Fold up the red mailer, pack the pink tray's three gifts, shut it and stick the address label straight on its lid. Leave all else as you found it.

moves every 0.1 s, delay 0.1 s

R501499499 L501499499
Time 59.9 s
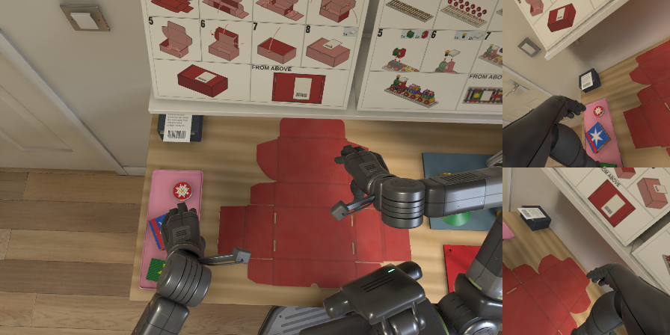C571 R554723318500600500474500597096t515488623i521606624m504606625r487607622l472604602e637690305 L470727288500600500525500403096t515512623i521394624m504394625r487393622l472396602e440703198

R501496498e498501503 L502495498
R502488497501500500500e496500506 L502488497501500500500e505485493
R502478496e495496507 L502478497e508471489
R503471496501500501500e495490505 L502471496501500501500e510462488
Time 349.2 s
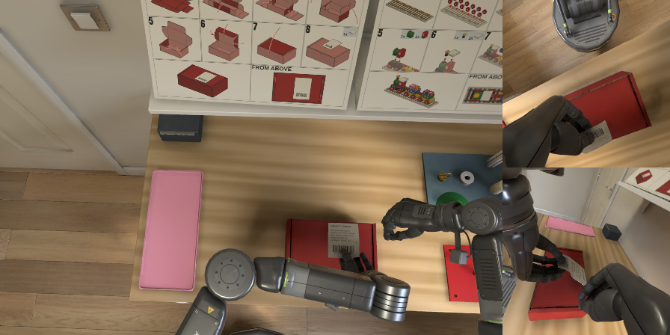C571 R584751293485596476412498548000t515544624i521554626m504550625r487551622l472553609e621726222 L556759283484552584490415552000t515458624i520447626m504447625r488452621l473450609e489710266

R497500499 L498516491
R486509501 L498514491
R473520503 L499513493
R465527504 L499513494
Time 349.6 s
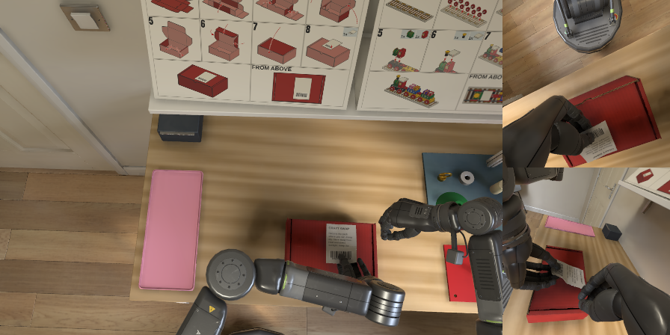C571 R579755294486596476412498548000t515544624i521554626m504550625r487551622l472553609e620728223 L555766280484553583490415552000t515458624i520447626m504447625r488452621l473450609e489715266

R465526504 L499511494
R476517502 L499507495
R489507500
hold
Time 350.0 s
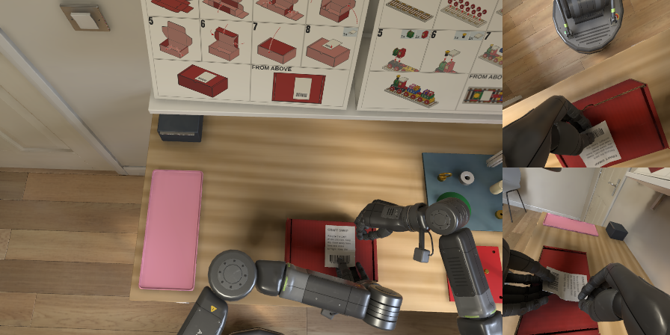C571 R570762295486596476412499548000t515544624i521554626m504550625r487551622l472553609e617732224 L555770279484553583490415552000t515458624i520447626m504447625r488452621l473450609e490717266

hold
hold
R489503500
R479508501
R474513501
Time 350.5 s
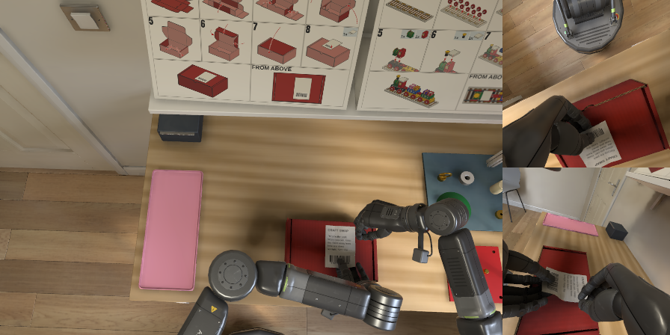C571 R568763295485596476412498548000t515544624i521554626m504550625r487551622l472553609e616733225 L556770278484553583490415552000t515458624i520447626m504447625r488452621l473450609e490717266

R477515500
R484515499
R491513499e497504501
R496512499
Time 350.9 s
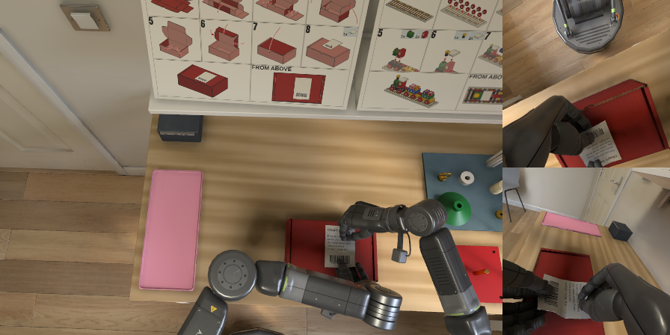C571 R561769296486596476412499547000t515544624i521554626m504550625r487551622l472553609e614736226 L555770279484553583490415552000t515458624i520447626m504447625r488452621l473450609e490717266

R498511499
R499509499
Rt500504499 Lt502487495i500509496m501508495
R500507499
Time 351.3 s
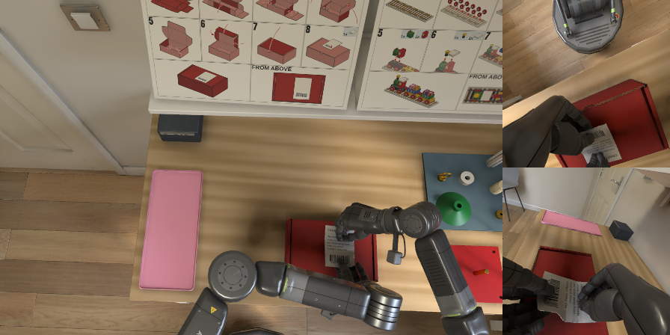C571 R560771296485596477412498548000t515544624i521554626m504549624r488548620l472553609e613737226 L555770278484553583490415552000t515458624i520448625m504446625r488452621l473450609e490717266

hold
hold
L500498499t501493498i500504498m500504498
Lt499500500i499500500m499500500
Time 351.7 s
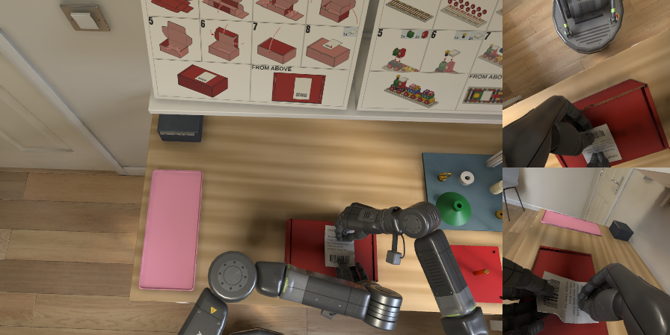C571 R559772296485596478412498547000t515544624i521554626m504548624r488547619l472553609e613737226 L555770279484553583490415552000t515458624i521448625m505446625r488452621l473450609e490717266

L501498499t500501500i500499500m500499500r500499500l500499500
L502498499t500502500i500498500m500499500r500498500l500498500
Lt500502500i500498500m501498500r500497500l500497500
L500497498t500503500i500497500m500498499r500496500l500496500
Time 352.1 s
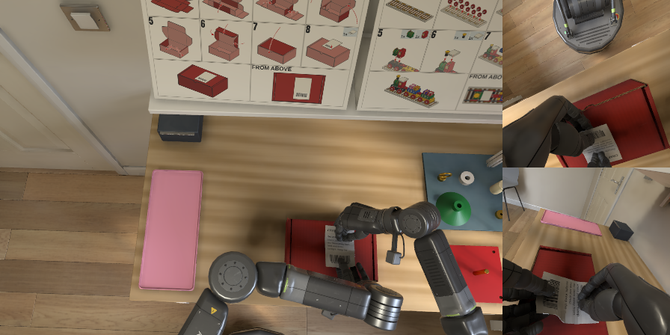C571 R559772296485596478412498548000t515544624i521554626m504548624r488547619l472553609e613737226 L556769278484553583490415552000t515460625i521447625m504444626r488451621l473449609e490717266

Rt500504498m499502501 L499497491t500508500i500490500m500492499r500489500l500488500
L498497482i500489500m500491499r500491500
L498497473i500493500m500491499r500492501
L498499468i500498501l500496500e506498497
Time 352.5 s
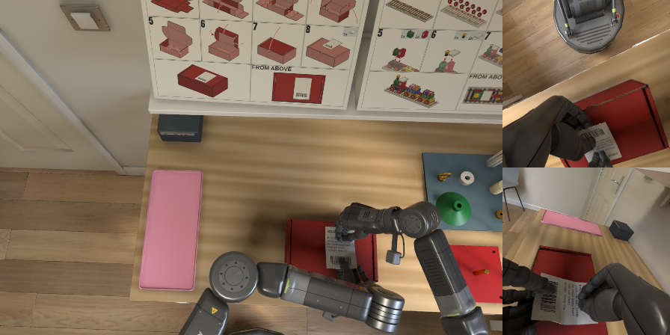C571 R559772296485596477412498548000t515544624i521554626m504547623r488546619l472553609e613737226 L556768276484553583489415552013t514467625i521437625m504440624r488440621l473438609e491716265

L498504463m500492501r499498501
Rt501513495i499493497m500499500 L497510462501500501500i500502500m499495501
Rt502523490i499487495m501496499 L497521473505500501500
Rt503527487i498485493m501495498 L498530490510500502500m499500501e511526491
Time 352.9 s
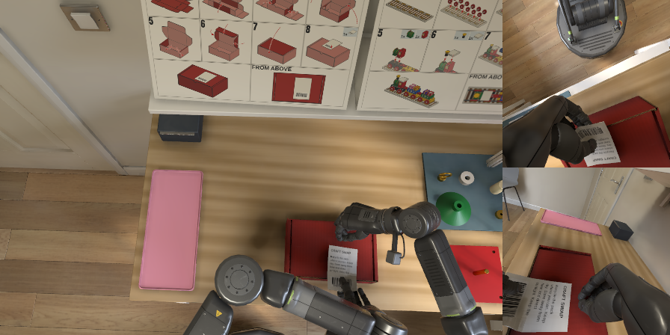C571 R559772296485596478412498548000t515545623i521554625m504548624r488547619l472553609e613737226 L556770263484553584490415552019t515468625i521437626m504432625r487438622l473435609e494717264

L500531501512500502500m500501500e509533490
L500527504511500502500m500502500e507533490
L500519508509500502500t501497499i500502500m501500500e503526492
R501506497499499500500t503515492i502488495m500498499 L499514510507500501500t501492498i500504499m501501500e500522495
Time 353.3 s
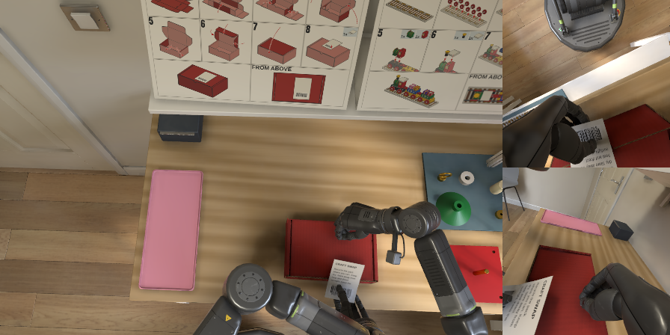C571 R559772296485596478412498548000t515548622i518556626m504548624r488547619l472553609e613737226 L556781262483540590492408540018t515469625i521438625m503432625r487438622l473435609e497728260

R502506495502493498500t502506497i502493498m500500501 L500507507t500501500i500499500m500505500e499514497
R504506491506487497500t500498500i502497500m499502502 L499503503502501500500t500499500i501500500m500501500
R504506485508484496500t500497500i500498500 L499501502t500496499i500502500m500500499
R504506480507485496500 Lt501496499i500502500m500498500
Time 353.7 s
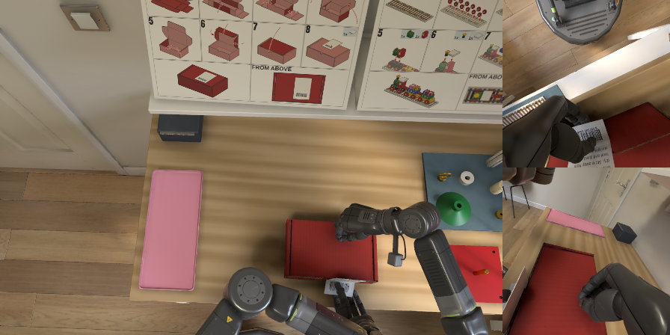C571 R560772295490598483407497538000t515546623i521556626m504548624r488548620l472553609e614737225 L556784265483534592493406534013t515466624i521439625m504437625r487438622l473435609e497733259

R503506476504489497500 Lt500499499
R501505474 Lt500502501i500499500
R500505472m500503502 Lt500503501i500498500
R499505472 Lt500503501
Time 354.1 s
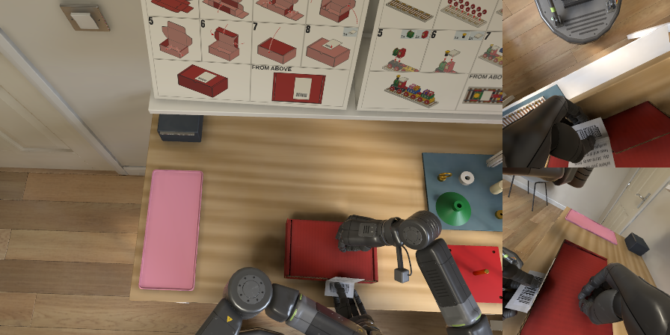C571 R561772288495599488404498526000t515545623i521555626m503547623r488550621l472553609e618738221 L556784265483534592493406534009t515463623i521441625m504437625r487438622l473435609e497733259

R499505472
R498504475e513501483 Lt500502500i500499500
R495497489
R492490506i500498499
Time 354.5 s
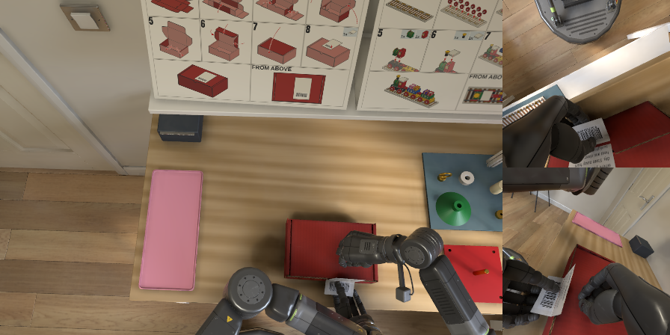C571 R561773278495599488404498526000t515545623i521555626m504547624r488550621l472553609e623739214 L556784265483534592493406534013t515466624i521439625m504437625r487438622l473435609e497734259

R487488526
R485492538 Lt500498500i500501500
R484498540 Lt500497499m500498500
R485501535 Lt500497499i500502499
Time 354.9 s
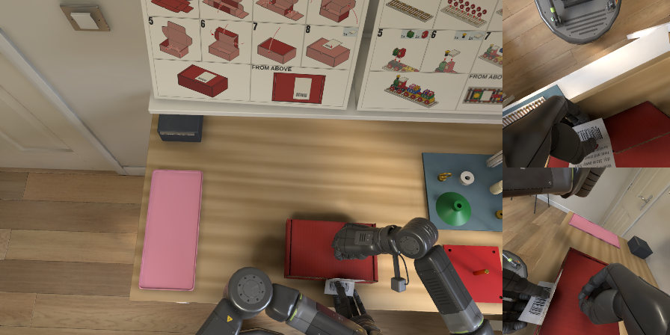C571 R557770288495599486403498526000t515545623i521555626m504549625r487551622l472553609e614737225 L556784265483535592493406534012t515466624i521439625m504437625r487438622l473435609e497733259

R490506522 Li500501500
R494511508
R497510492 Lt500499500
R498507481t500501500 Li500501500
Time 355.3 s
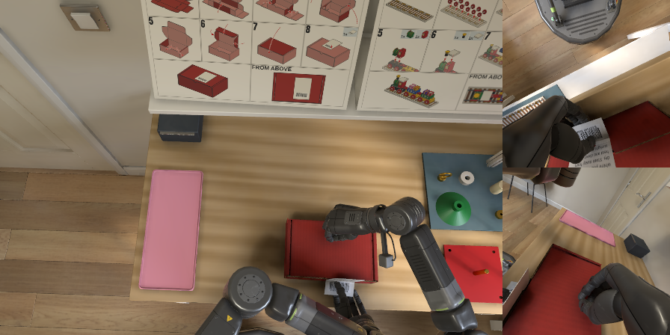C571 R553772296495599486403498526000t515544623i521555626m504548624r487551621l472553609e609737229 L556784265483535592493406534010t515464623i521440625m504438624r487438622l473435609e497733259

R498507474m500502501
R498506472e517505482 Lt500501501i500500499
R498506472e517504482 Lt500502501i500499500
R499506471e516504482 Lt500503501m500497501
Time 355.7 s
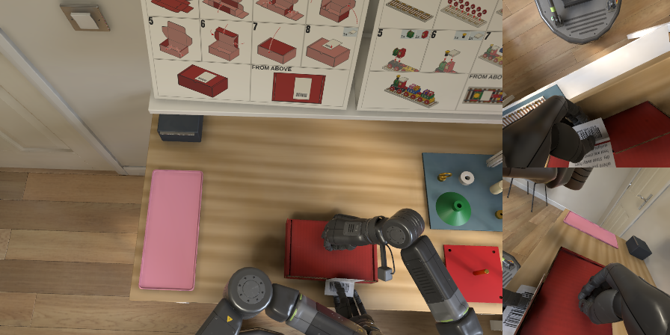C571 R553773288495599488403498526000t515544623i521555626m504548623r488550621l472553609e616739223 L556784265483534592493406534009t515464623i521441624m504438624r487438622l473435609e497733259

R498505471 Li500498501
R499503473i499498499 L498498498499500500500t500502500r500499500
R502493485 L497485485495499500500t500503500i500498500m500496501r500498500l500499500e499502500
R507481497 L493469472491500499500t500507500i500495500m500495500r500495500l500496500e499497502
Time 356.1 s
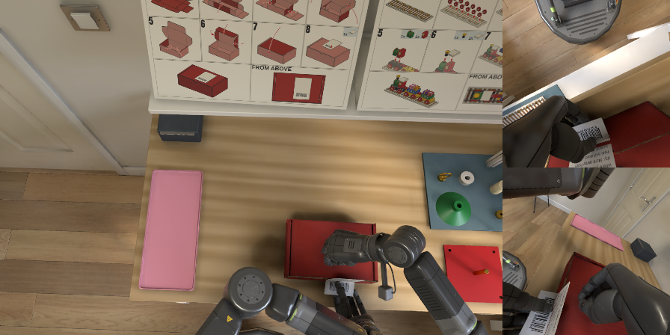C571 R552773279495599488403498526000t515544623i521555626m504548623r488550621l472553609e620739219 L556784265483535592493406534013t515466624i521439625m504437625r487438622l473435609e497734259

R517470502499503501500t500496500i500502500m500505501r500505501l499504500 L483459470489500498500t500509500i500493500m500496500r500493500l500494500e492481510
R527466500500506501500t500486501i500509501m500510501r500508500l499509500 L469459478490500498500i500494500m500497500e482463519
R539470496501510501500t500479501i500514501m499521503r500517500l500513500 L458464486492499498500l500497500e472452523
R546475494501513502500i500512500m500516500l501515500 L451470491494499499500e465451523
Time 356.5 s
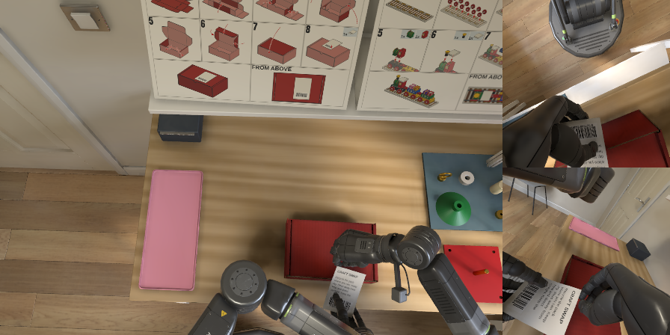C571 R560762279493599488405497531006t515537623i521560626m504556625r487557622l472559609e625734214 L548771254484548586491412547028t515475624i521432625m504431625r487430622l473429609e491723265

R551481493501516503500r500510500l501509500 L447476496496499500500i500499500e460454520
R553486492501518503500r500504500l500506500 L447481498497499500500e459456516
R553489490501519502500t500499500l500502500 L463487499498499500500e471469509
R550492489501517502500 Le487485503
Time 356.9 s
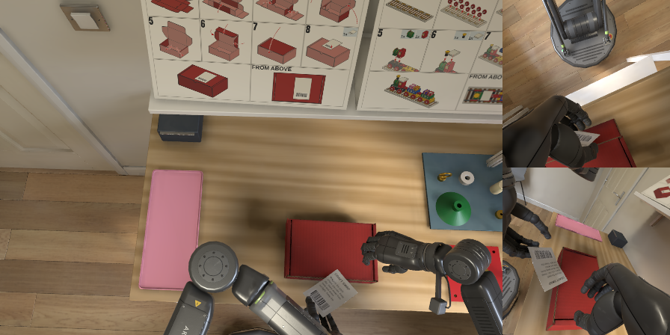C571 R580756276487599491414493551031t515523624i521569626m504570625r487569622l472571609e634731199 L529762252485552584490415551029t515475624i521431625m504431625r487430622l473429609e476707271

R533494492501512502500t500501501
R514497496
hold
hold
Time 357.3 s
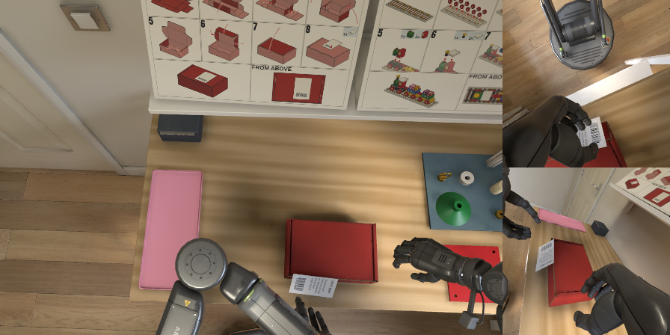C571 R591754274484599494422491562031t515524625i521569626m504570625r487570622l473571609e637729192 L528761252484553583490415552029t515475624i521431625m504431625r487430622l473429609e476706271

R498499500
hold
hold
L500499499
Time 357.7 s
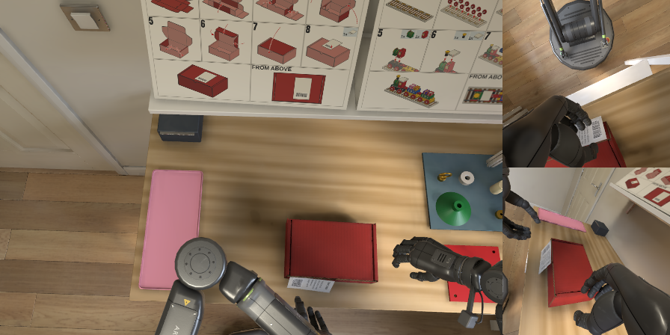C571 R591754274484599494422491562030t515524625i521569626m504570625r487570622l473571609e637729192 L527761252484553583490415552029t515475624i521431625m504431625r487430622l473429609e476706271

hold
hold
hold
R482505508500497497500t500495500i500505500m500505500r500505500l500505500 L496500504495502495500t500499500i500501500r500501500l500501500
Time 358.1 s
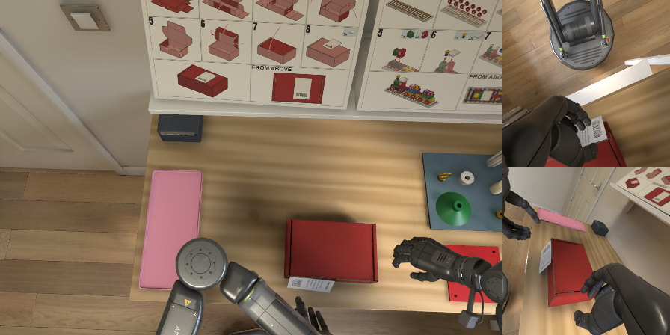C571 R591754274484599494422491562030t515524625i521569626m504570625r487570622l473571609e637729192 L528761252484553583490415552029t515475624i521431625m504431625r487430622l473429609e476706271

R465512517500495495500t500490500i500510500m500510500r500511500l500510500 L492501509489505490500t500494499i500503499m500502499
R453517524500493495500t500488500i500512500m500511500r500512500 L489502514486506486500t500499500i500501500m500501500
R453518525500494495500l500507500 L489503515486506485500t500494499i500503500m500502500
R455521522500494495500l500504500 L491502513486507486500t501490498i500505499m500503500
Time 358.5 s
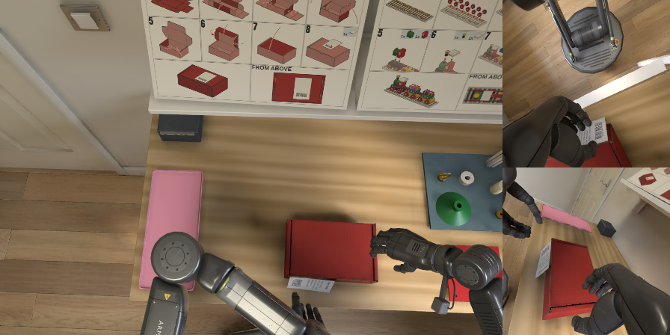C571 R577760282491599493417496556053t515513625i521581626m504581625r487581622l473581609e631733205 L525763257499567574482427566025t515472623i521432625m504432625r487431622l473429609e459711275

R459523519500495495500l500503500e478507532 L491502512486507486500t500502501i500499500m500499500
R470522512 L491502512486507486500
R481518507 L490503513486506486500t499508502
R490517502 L491503513486506486500
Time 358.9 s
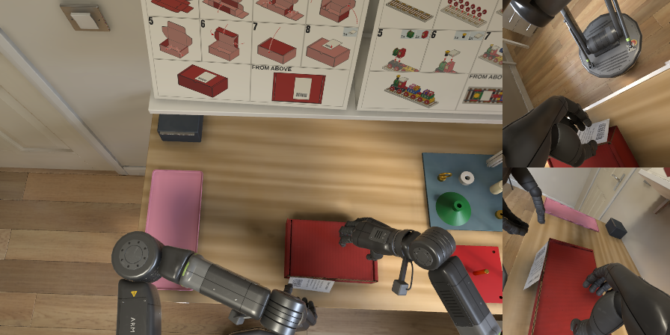C571 R565768288496600492414500552055t515512625i521582626m504581625r487582622l472584609e625735214 L523764260516577562477442578025t515472624i521432625m504432625r487431622l473429609e444717275

R494515501 L491503513486506486500
R502509500 L491503514486506486500
R509503499500499500500 L491503514487506486500
R514502499m500501501 L491504514487506486500
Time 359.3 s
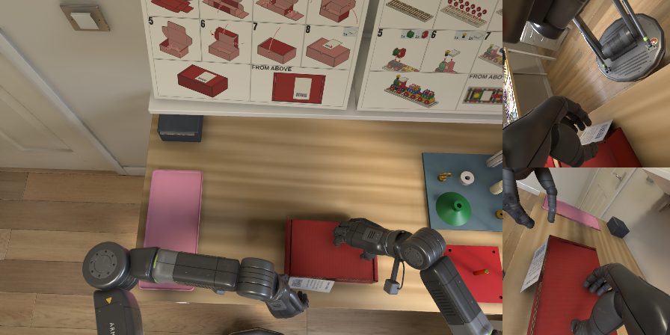C571 R564772288495600493414499552055t515512625i521582626m504582625r487582622l472585609e623737215 L521766265535582544475463589028t515474625i521432625m504431625r487431622l473429609e427725271

R516502499 L492504514486507486500
R517503499 L492504514486507486500
R518503498 L492505514486507486500
R517503498m499497501 L491505514487506486500
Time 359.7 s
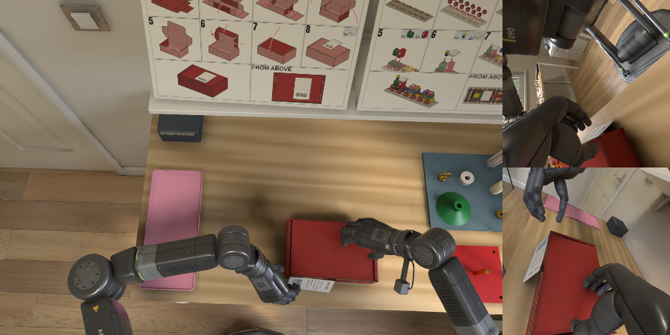C571 R569772289495600493414499551057t515511625i521582626m505584625r487582622l472585609e624737213 L518767270554580525478485596028t515474625i521432625m504431625r487431622l473429609e417733265

R516501498 L492505514488506487500
R513494499m499496501 L495502509492504491500
R511485500t499502500i500497500m500497500r500497500l500498500
R515472502498500500500t499504500i500495500m500494500r500495500l500496500
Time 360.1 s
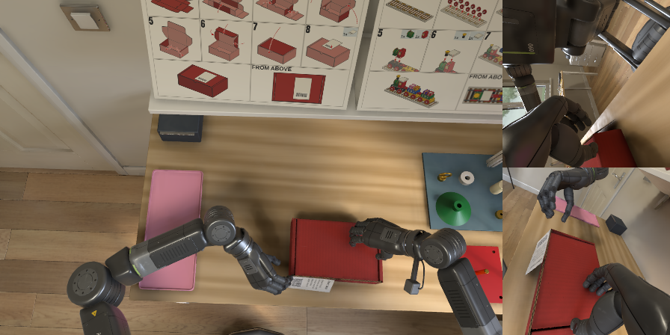C571 R575770289495600492414500551054t515513625i521582626m504581626r487582622l473584609e626736211 L516769274567574509484502599028t515475625i521432625m504431625r487431622l473430609e415741262

R521465503496499502500m500494500r500495500l500496500 L500499498
R530465505494498504500t500504500i500495500m500494500r500495500l500496500 Le499496502
R536469507492497506500t500504500i500494500m500494500r500495500l500496500e495480515
R540472509491497506500t500504500i500494500m500494500r500495500l500496500
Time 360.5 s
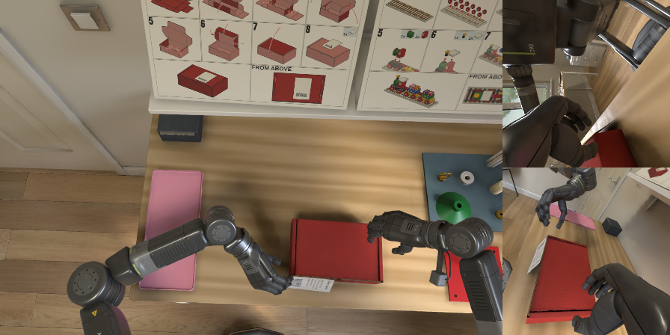C571 R585758290491598485413499549042t515517625i521575626m504574626r487575622l473579609e625730215 L516769274567574510484502599028t515475625i521432625m504431625r487431622l473430609e414740262

R538474508491497506500t500504500i500494500m500494500r500494500l500496500
R526483505494498504500t500505500i500494500m500494500r500494500l500496500
Rt500505500i500494500m500494500r500494500l500496500
Rt500506500i500494500m500494500r500494500l500496500
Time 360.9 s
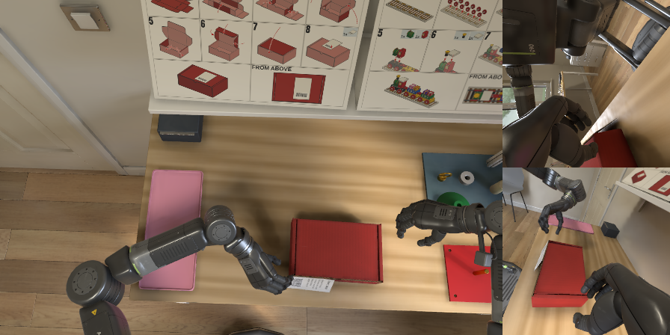C571 R596751293485596477412498547031t515522625i521568626m504567626r487569622l473574609e622724221 L516769274567574510484502599028t515475625i521432625m504431625r487431622l473430609e414739262

Rt500506500i500494500m500494500r500494500l500495500
Rt500506500i500494500m500494500r500494500l500495500
Rt500506500i500494500m500494500r500494500l500495500
Rt500506499i500493499m500494499r500494500l500495500
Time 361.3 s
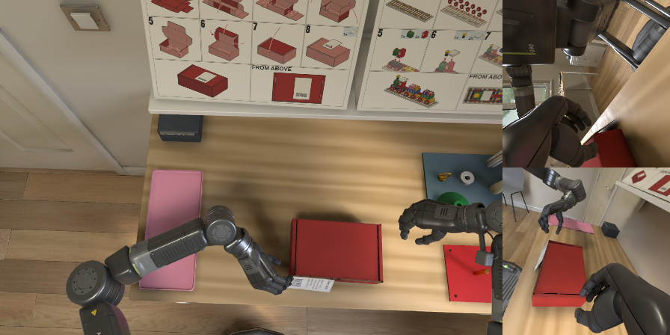C571 R596751293485596477412498547016t515529625i521561626m504560626r487562622l473568609e622724221 L516769274567574510484502599028t515475625i521432625m504431625r487431622l473430609e414739262

Rt500506499i500493499m500494499r500494500l500495500
Rt500505500i500494500m500494500r500494500l500494500
Rt500504500i500496500m500495500r500494500l500494500
Rt500504500i500496500l500494500
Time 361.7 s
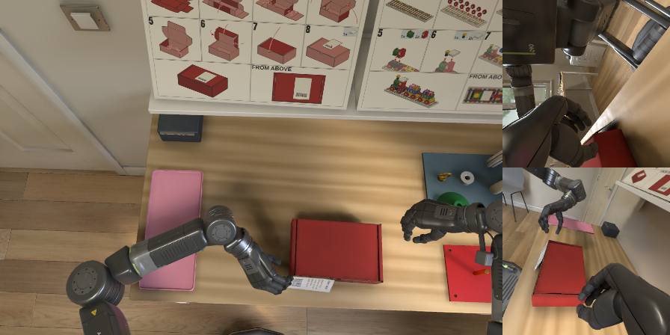C571 R596751293485596477412498547003t515535624i521553626m504553626r487554622l472562609e622724221 L516769274567574510484502599028t515475625i521432625m504431625r487431622l473430609e414739262

Rt500505500l500494500 L495505513
Rt500505500l500494500 L489514533
Rt500505500 L488524544
Rt500508497i500495498m500498499 L493531541
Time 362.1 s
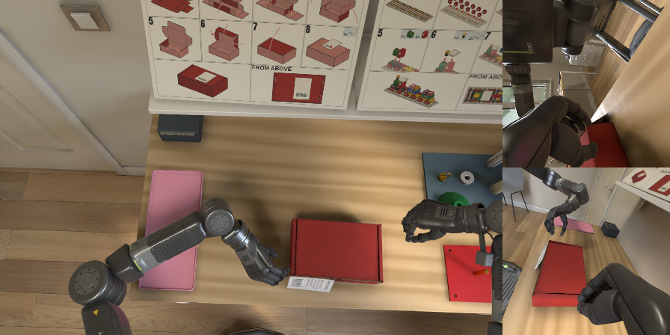C571 R596751292485596477412498547000t515540625i521551626m504550625r487551622l472554610e622724221 L514773282567574510484502599028t515475625i521432625m504431625r487431622l473430609e415740262

Rt501515494i499491496m500496498 L500535531
Rt501505498i500496499m500499500 L506537523e523511505
Rt501503499i499497499 L510527514
L512513505
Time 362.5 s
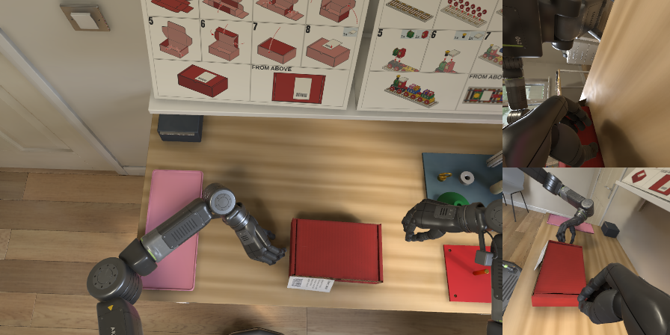C571 R596751293485596477412498547000t515542624i521552626m504549625r487551622l472553610e622724221 L514786294567574509484502599028t515475625i521432625m504431625r487431622l473430609e423745264

Rt501502499 L513502500
L513499498
Rt501504499i501500500 L514499499
L515499498l499499500
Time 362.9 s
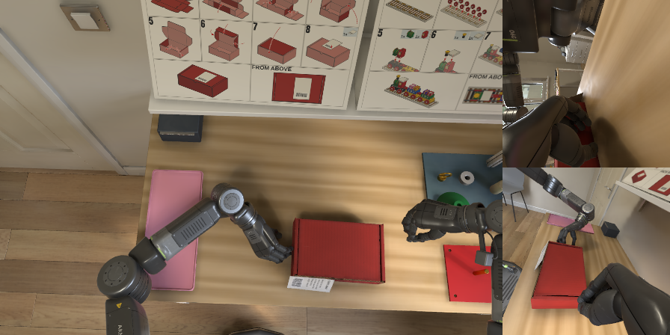C571 R595751293485596477412498547000t514539624i520548625m504549625r487551622l472553610e622724221 L519788294567574509484502599028t515475625i521432625m504431625r487431622l474430609e428746265

L515499498
Rt501503499 L514498498l498498500
Ri500501500 L504491496
L491481493
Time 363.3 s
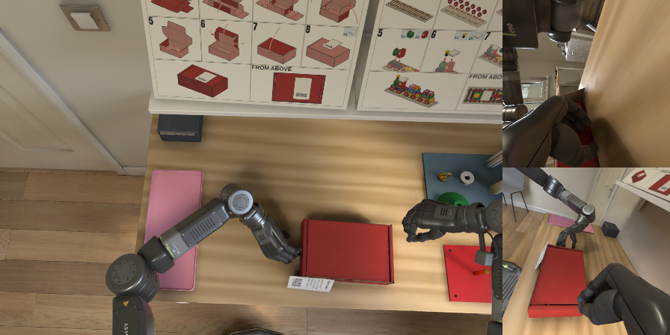C571 R596751293485596477412498547000t514540624i521549625m504549625r487551622l472553610e622724221 L525788294567574510484502599028t515475625i521432625m504431625r487431622l473429609e432747266

L483471481l498499500e473488497
Rt501504499 L485466467l500501500e468487494
Ri500501500 L490468453e469490492
L494471447e472493490
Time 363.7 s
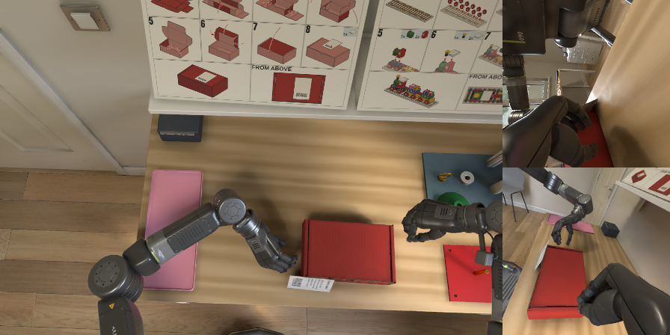C571 R596751293485596477412498547000t514539624i521549625m504549625r487551622l472553610e622724221 L520778285566574510483501599028t515475625i521432625m504431625r487431622l472429609e424743265

L496481458
L498491479
hold
Rt500503499 L499500500
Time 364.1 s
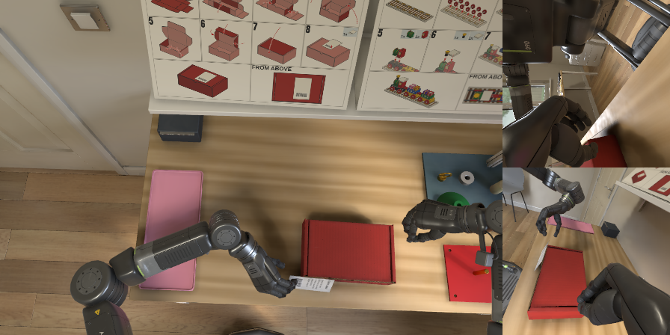C571 R596751292485596477412498547000t514539624i521549625m504549625r487551622l472553610e622724221 L519771272566574510483501599028t515475625i521432625m504431625r487431622l472429609e416741262

hold
hold
hold
hold
